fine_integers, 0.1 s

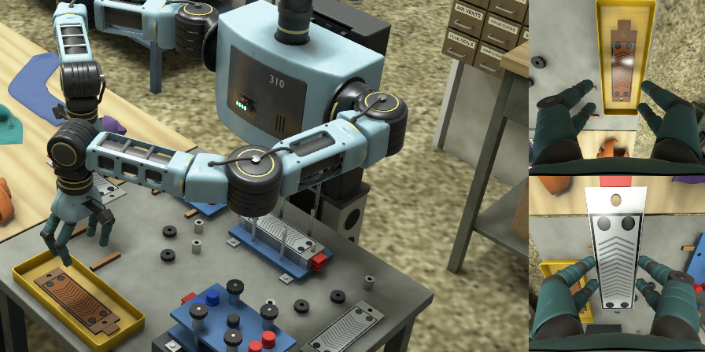R 374 -240 137, 0 1 -100, -100 0 0, 53, tips 19 -35 131, 19 35 131, -19 35 131, -19 -35 131. L 511 -74 136, 0 0 -100, 100 1 0, 63, tips 18 40 131, 19 -39 131, -19 -39 131, -19 39 131. Base. Camera 1167 877 1125, -63 -52 -58, -68 73 9
37370,-23966,13711,-22209,22183,96,5305,1860,-3460,13058,1857,3465,13105,-1857,3473,13100,-1857,-3452,13080,51147,-7407,13608,-22062,-22302,6,6253,1813,3955,13118,1857,-3918,13126,-1857,-3917,13104,-1857,3935,13112,0,0,0

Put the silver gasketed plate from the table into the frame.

37327,-23930,13770,-22198,22170,67,3803,1860,-2673,12925,1857,2066,12905,-1857,2068,12892,-1857,-2047,12873,51122,-7372,13622,-22071,-22317,-8,6258,1815,3901,13112,1857,-3956,13127,-1857,-3954,13105,-1857,3894,13104,-2287,479,1
